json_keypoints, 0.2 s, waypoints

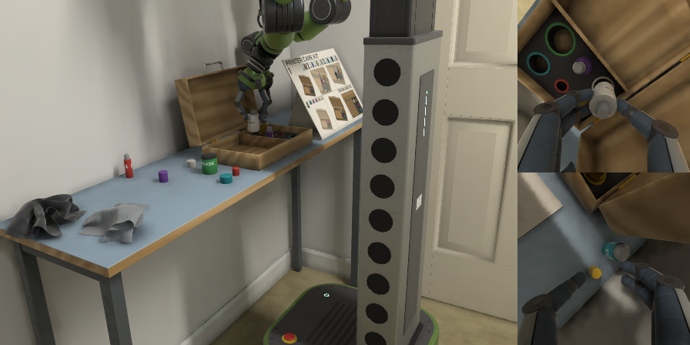R 512 -254 81, 15 39 -91, 50 76 41, 48, tips 0 -33 146, 12 32 147, -12 32 147. L 393 -80 102, 0 1 -100, 71 70 0, 29, tips 0 24 145, 12 -22 147, -12 -22 147. Base. Camera -477 1200 443, 53 -78 -33, -84 -54 -4
{"right": {"points": [493.7, -300.3, 190.3, 494.5, -279.9, 67.2, 528.6, -227.6, 95.1], "thumb": [0.0, -33.4, 145.5], "index": [11.5, 32.2, 146.7], "middle": [-11.5, 32.1, 146.8]}, "left": {"points": [393.5, -81.1, 221.9, 410.9, -63.2, 101.9, 375.8, -97.6, 101.8], "thumb": [0.0, 24.2, 144.8], "index": [11.5, -22.2, 146.8], "middle": [-11.5, -21.9, 146.5]}, "base": [0.0, 0.0, 0.000]}

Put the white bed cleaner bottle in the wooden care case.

{"right": {"points": [500.3, -279.7, 179.8, 499.6, -244.7, 60.0, 537.1, -197.7, 93.2], "thumb": [0.0, -33.5, 145.5], "index": [11.5, 32.3, 146.6], "middle": [-11.5, 32.2, 146.7]}, "left": {"points": [393.5, -81.4, 210.0, 405.6, -69.4, 89.9, 381.1, -93.4, 90.0], "thumb": [0.0, 12.5, 141.9], "index": [11.5, -11.1, 143.8], "middle": [-11.5, -12.0, 143.6]}, "base": [-0.1, -0.1, 0.000]}
